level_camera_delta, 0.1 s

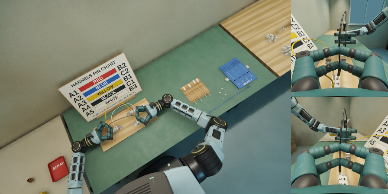R -168 929 258, -86 -9 -50, -51 0 86, 0, tips 19 -4 110, 19 7 111, -19 6 110, -19 -5 110. L -303 929 217, 86 -9 50, 50 0 -87, 0, tips 19 5 109, 19 -6 110, -19 -6 110, -19 5 110. Base. Camera 1056, -11 92 39, 99 12 0

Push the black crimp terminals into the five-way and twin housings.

R491513509500500500500t500506496i500490493m500491493r500509494 L498513510500500500501t500494495i500508494m500508494r500492494
